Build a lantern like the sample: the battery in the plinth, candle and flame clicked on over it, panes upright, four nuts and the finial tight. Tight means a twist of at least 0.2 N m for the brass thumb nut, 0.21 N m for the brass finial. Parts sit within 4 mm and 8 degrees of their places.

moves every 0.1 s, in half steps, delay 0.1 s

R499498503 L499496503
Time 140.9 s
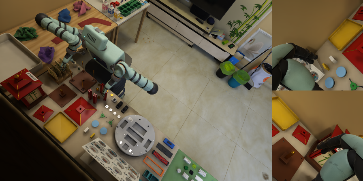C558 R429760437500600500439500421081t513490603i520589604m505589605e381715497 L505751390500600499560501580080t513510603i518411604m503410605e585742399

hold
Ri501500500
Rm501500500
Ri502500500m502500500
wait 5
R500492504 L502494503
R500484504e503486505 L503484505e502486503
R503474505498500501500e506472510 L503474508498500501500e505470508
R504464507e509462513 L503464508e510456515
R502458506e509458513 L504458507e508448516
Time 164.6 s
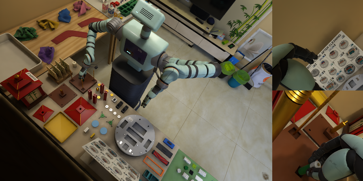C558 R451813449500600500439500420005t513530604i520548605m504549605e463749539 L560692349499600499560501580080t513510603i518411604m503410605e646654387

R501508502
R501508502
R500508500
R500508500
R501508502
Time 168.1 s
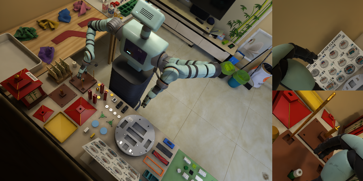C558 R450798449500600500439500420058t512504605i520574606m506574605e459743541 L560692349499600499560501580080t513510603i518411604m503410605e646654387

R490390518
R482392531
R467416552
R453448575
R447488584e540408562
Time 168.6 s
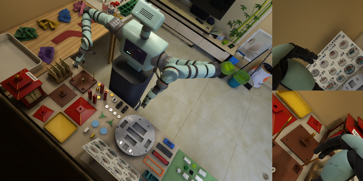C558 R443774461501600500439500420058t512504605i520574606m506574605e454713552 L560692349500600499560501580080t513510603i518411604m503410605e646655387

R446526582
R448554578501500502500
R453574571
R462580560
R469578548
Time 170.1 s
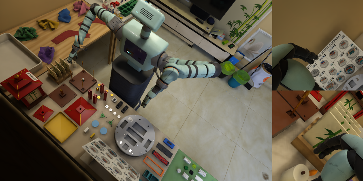C558 R424807489500600500440500420058t512504605i520574606m506574605e464718560 L560692349499600499560501580080t513510603i518411604m503410605e646655387

R501530502
R501536502
R500534500
R500528500
R500522500
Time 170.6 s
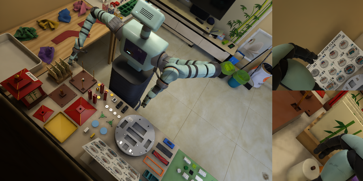C558 R424816490500600500440500420058t512504605i520574606m506574605e465726558 L560692349499600499560501580080t513510603i518411604m503410605e646655387

R502512499
R502502499
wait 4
R501498502
hold
R500496500
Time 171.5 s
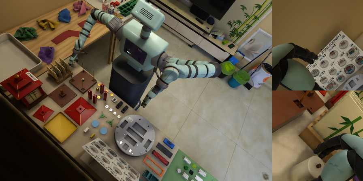C558 R424818490500600500440500420058t512504605i520574606m506574605e466728557 L560692349499600499560501580080t513510603i518411604m503410605e646654387

R500496500
hold
Rt500501500i500501500m500499500
Rt500505500i500497500m500495500
hold
Rt500505500m500495500
Rt500504500i500497500m500495500
Rt500504500i500496500m500495500
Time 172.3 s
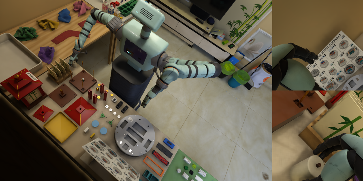C558 R424818490500600500440500420049t512509605i520572606m505569605e465727557 L560692349499600499560501580080t513510603i518411604m503410605e646655387

Rt500504500m500495500
Rt500504500i500496500m500495500
Rt500504500i500495500m500495500
Rt500504500i500494500m500495500
Rt500504500i500494500m500495500
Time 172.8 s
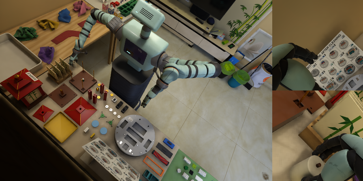C558 R424818490500600500440500420036t513515605i520565606m505561605e465727557 L560692349499600499560501580080t513510603i518411604m503410605e646655387

Rt500501500i500493500m500495500
Rt500499500i500493500m500500499
Ri500493500
Rt501510499i499496499m500495499
R500494500t502522495i498493497m500490497
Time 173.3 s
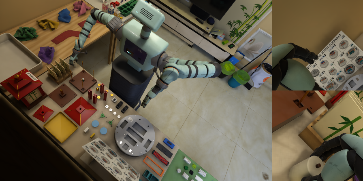C558 R424818490500600500440500420032t512513605i521557606m505559605e465727557 L560692349499600499560501580080t513510603i518411604m503410605e646654387

R500488500
R502474499t502522494i499490497m499490497
R502458499t502522494i499489497
R501436502m499489496
R501416502t501523494i498488497
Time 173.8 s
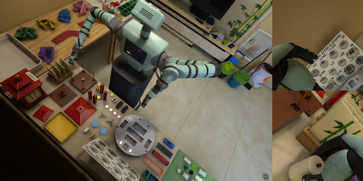C558 R424811490500600500440500420028t513517604i521558605m505558605e465720560 L560692349500600499560501580080t513510603i518411604m503410605e646654387

R501400502t502526492i498487496m500487495
R503388501t502529490i498485495m500486494
R503384498m500485494e505400508
R505384492e529438519
R509384487e548482531
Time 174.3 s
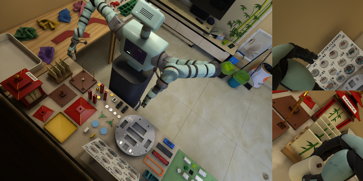C558 R424782490500600500440500420028t513517604i521557605m505557605e466696563 L560692349500600499560501580080t513510603i518411604m503410605e646654387

R514384481t503529490i497486496e547510529
R524396463e525526517
R539416442e496532500
R549458424e465548479 Le500500500
R553502412e438546459 Le500502500
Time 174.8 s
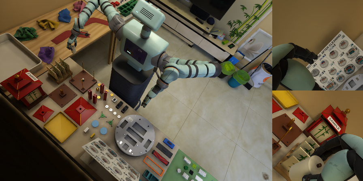C558 R432756479500600500440500420028t513517604i520558605m505558605e469703565 L560692349499600499560501580080t513510603i518411604m503410605e646654387

R549540414e424528444 Le501502502
R544566424e427524438 Le501500502
R537584439e445558440
R531592449e476602451
R530594457e505622459
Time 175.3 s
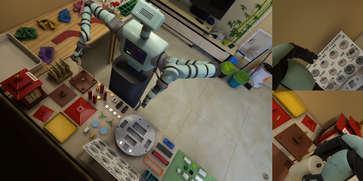C558 R442770460500600501439501420028t513517604i520558605m505558605e453712552 L560692349499600499560501580080t513510603i518411604m503410605e646654387

R528592463e521614465
R524580468e526592469
R519564474e525568477
R514552481e521548482
R512540485e517536486
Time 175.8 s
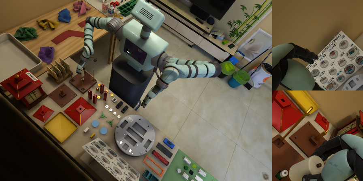C558 R449793450500600500440500420028t513517604i520558605m505558605e457740542 L560692349499600499560501580080t513510603i518411604m503410605e646654387

R507524493e511522491
R503508498e505508497
Re502500499
hold
hold
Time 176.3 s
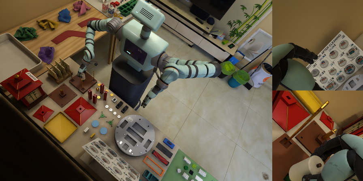C558 R450800448500600500440500420028t513517604i520558605m505558605e460745540 L560692349499600499560501580080t513510603i518411604m503410605e646654387

R499500503500500504500
R499506506503500508500
R500506504502500506500
hold
hold
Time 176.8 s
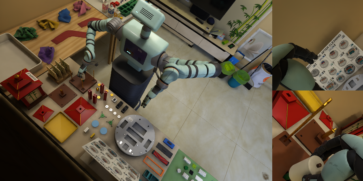C558 R450801448496600501440499420028t513517604i520558605m505558605e461746540 L560692349499600499560501580080t513510603i518411604m503410605e646654387

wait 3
R500500500
R500506500
R500508500
R501508502
R501508502t502529490m499484493
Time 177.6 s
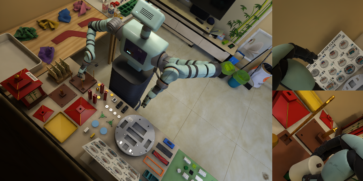C558 R450802448496600501440498420028t513517604i520558605m505558605e462747540 L560692349499600499560501580080t513510603i518411604m503410605e646654387

R501510502
R500494500
hold
hold
hold
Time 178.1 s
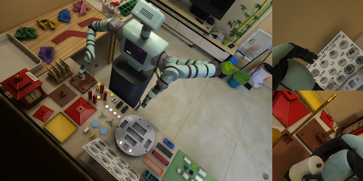C558 R450803448496600501440499420028t513517604i520558605m505557605e462747540 L560692349499600499560501580080t513510603i518411604m503410605e646654387

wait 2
R501490502
R501484502
R502488499
R502494499502500499500
hold
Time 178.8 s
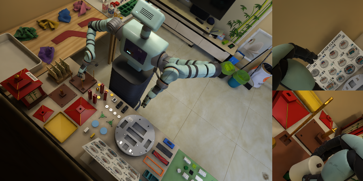C558 R450801448496600501440499420028t513517604i520558605m505557605e461747540 L560692349499600499560501580080t513510603i518411604m503410605e646654387

R500496500
hold
Rt501529490
hold
hold
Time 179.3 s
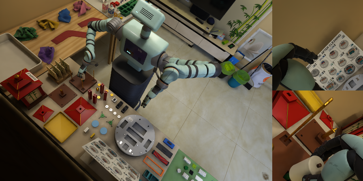C558 R450801448497600502440499420028t512517604i520558605m505558605e461746540 L560692349499600499560501580080t513510603i518411604m503410605e646654387

hold
R500502500
R500506500
R501508502
R501508502
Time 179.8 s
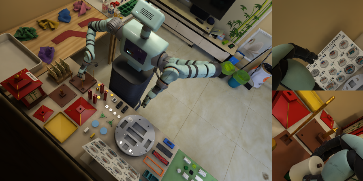C558 R450802448497600502440499420028t512517604i520558605m505558605e462747540 L560692349499600499560501580080t513510603i518411604m503410605e646654387

R501508502
R500508500
R500510500
R501510502
R503508501
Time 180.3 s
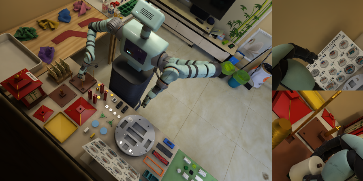C558 R450806448497600502440499420028t512517604i520558605m505558605e463748539 L560692349499600499560501580080t513510603i518411604m503410605e646654387

R502508499
R500508500
R501508502
R501508502
R500508500
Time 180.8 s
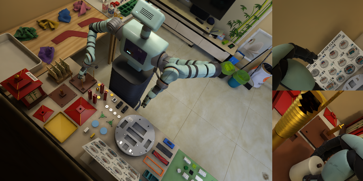C558 R450809448497600502440499420028t512517604i520558605m505558605e464750539 L560692349499600499560501580080t513510603i518411604m503410605e646654387

R500508500
R501506502m500483492
hold
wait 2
Rt502524493i499489497m500487494
Rt500509498i500496499m500495498
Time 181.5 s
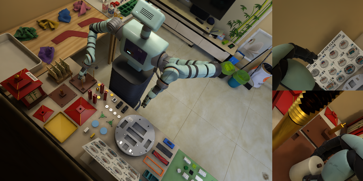C558 R450811448497600502440499420029t512517604i521558605m505558605e464750539 L560692349499600499560501580080t513510603i518411604m503410605e646654387

Rt500499500i500501500m500501500
Rt500499500i499501500
Rt500499500i499502500m500501500
Rt500498500i500502500m500502500
Rt500496500i500505500m500505500
Rt500492500i500510500m500512500
Rt501489500i500514500m500515500
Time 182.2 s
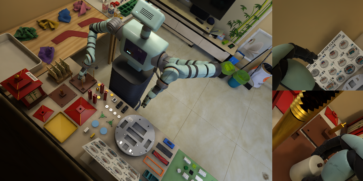C558 R450811448497600502440499420038t512512604i520563605m505563605e465750539 L560692349499600499560501580080t513510603i518411604m503410605e646654387

Rt501490500i500512500
Rt501494500
Rt500498500
R500494500
R500474500
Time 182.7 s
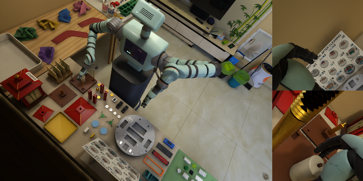C558 R450811448497600502440499420062t513502604i520577606m505576605e464750539 L560692349499600499560501580080t513510603i518411604m503410605e646654387

R500448500
R498424501500492500500
R499408503500482500500e448432512
R493396507499470498500
R482392516499460498500
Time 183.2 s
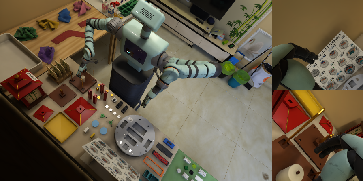C558 R449789449496600501451499413062t513502604i520577605m505576605e454735542 L560692349499600499560501580080t513510603i518411604m503410605e646654387

R459418543501454497500
R437452561501452497500
R444472550499464498500
R466486529500478500500
R477496520500484500500
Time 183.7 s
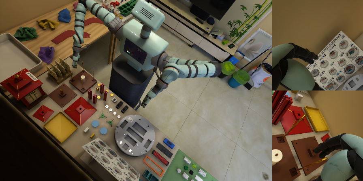C558 R438777460498600500485500401062t513502604i520577605m505576605e446691542 L560692349500600499560501580080t513510603i518411604m503410605e646654387

R480498520499486498500
R480498520502488499500
R478496521503488501500
R479496523500488500500
R479498523500486500500
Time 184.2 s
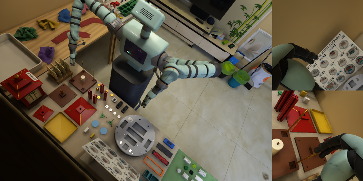C558 R432777465498600500496500400062t513502604i520577605m505576605e445682538 L560692349500600499560501580080t513510603i518411604m503410605e646654387

R476498522500484500500
R474496526500482500500
R471496526498478501500
R471496526498478501500e504516510
R471496528500480500500e506526520
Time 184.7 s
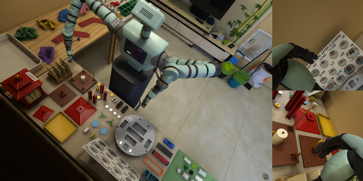C558 R424777471498600499513499401062t513502604i520577605m505576605e445680537 L560692349499600499560501580080t513510603i518411604m503410605e646654387

R464498537500476500500e507546529
R444506553500462500500e508590538
R432528565502452499500e506634527 Le501500502
R450568551502448499500e497652495
R472598527503450501500e491640463
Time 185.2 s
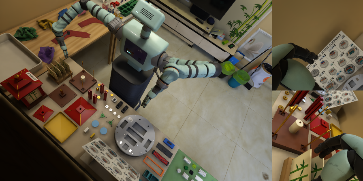C558 R410782485499600498546499411062t513502604i520577605m505576605e447701545 L560692349499600499560501580080t513510603i518411604m503410605e646654387

R490606506503454501500e488610444
R500598496503460501500
R503580493504470502500
R505564497504478502500
R503550498502484503500
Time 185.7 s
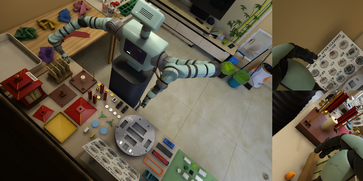C558 R408810487501600499576499436062t513502604i520577605m505576605e444733529 L559692349500600499560501580080t513510603i518411604m503410605e646654387

R502536499502488503500
R502518499
hold
hold
hold
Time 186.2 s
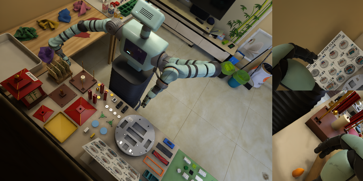C558 R408816487500600500580500440062t513502604i520577605m505576605e444737525 L560692349500600499560501580080t513510603i518411604m503410605e646654387

R501514502t500503500i500497500m500496500
R500532504t500509500i500492500m500491500
R502534503t500512500i500489500m500488500
R501530502t500511500i500489500m500493500
R500526500t500503500i500499500m500498500
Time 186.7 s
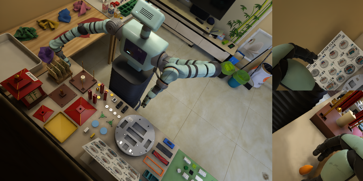C558 R408824487500600500580500440041t513513605i520566606m505566605e445742519 L560692349500600499560501580080t513510603i518411604m503410605e646654387

R500518500i500498500m500498500
R503508501t500499500m501500500
Rt500504500i500495500m500498500
Rt500502500i500498500m500498500
Rt500503500i500498500
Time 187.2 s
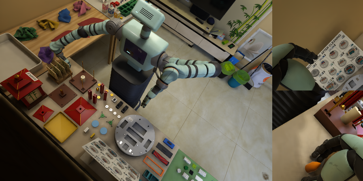C558 R408827487500600500580500440035t513515605i520562606m505563605e445744516 L560692349500600499560501580080t513510603i518411604m503410605e646654387

Ri500497500
Rt500505500i500494500m500495500
Rt500505500i500494500
Rt500505500i500494500m500495500
Rt500505500i500494500m500495500
Rt500505500i500494500m500495500
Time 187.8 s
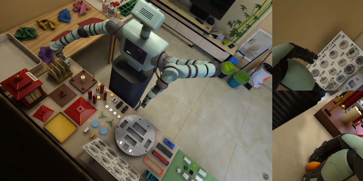C558 R408827487500600500580500440023t513521605i520555606m505558605e445744516 L560692349500600499560501580080t513510603i518411604m503410605e646654387

Rt500505500i500494500m500495500
Rt500505500i500494500m500495500
Rt500505500i500493500m500495500
Rt500501500i500496500m500495500
Ri499499499m500495500
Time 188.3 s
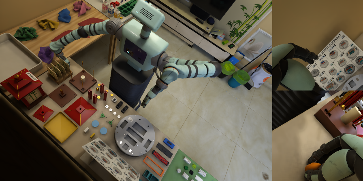C558 R408827487500600500580500440010t513526605i521547607m505550605e445744516 L560692349500600499560501580080t513510603i518411604m503410605e646654387

Rt500503499i499497499m500499500
Rt501510498i499494498m500499499
R500492500t501513496i499492498m500498498
R500484500t501512497
R503470501m500496498
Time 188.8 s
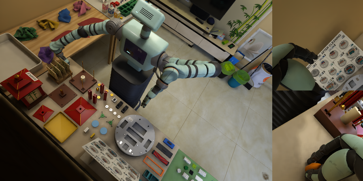C558 R408826487500600500580500440007t512528605i521546606m506549605e445743517 L560692349500600499560501580080t513510603i518411604m503410605e646654387

R504452502
R504430500t502510497m499495498
R508412497t502512496i497492497
R519400488t503513496m499494497e492430555
R530396476i497491497
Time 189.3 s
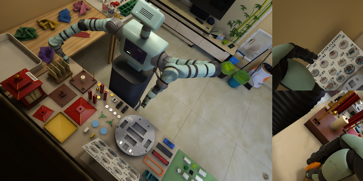C558 R409808486499600501580501440007t512528605i521545606m505549605e444730532 L560692349500600499560501580080t513510603i518411604m503410605e646654387

R547406458
R563424443
R576448433t502513496
R583470426
R586486423
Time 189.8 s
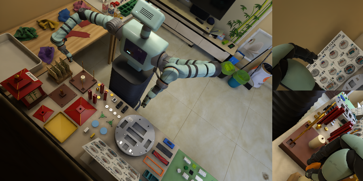C558 R425789472499600501580502440006t512528605i521545606m505549605e443718537 L560692349500600499560501580080t513510603i518411604m503410605e646654387

R585498425
R579510426
R571518433m500494498
R555526448
R541532464
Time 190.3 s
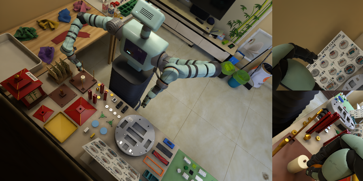C558 R446792453500600501580501440001t514531604i519541605m505548605e442728530 L560692349500600499560501580080t513510603i518411604m503410605e646654387

R526534478t499510497i499496499m500493497
R512532490
R505518497t498508497i500497499
Rt497507497i500499499m500494497
hold
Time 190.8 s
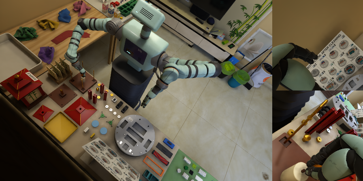C558 R450800448500600500580500440002t514530604i520541605m505549605e444734527 L560692349500600499560501580080t513510603i518411604m503410605e646654387

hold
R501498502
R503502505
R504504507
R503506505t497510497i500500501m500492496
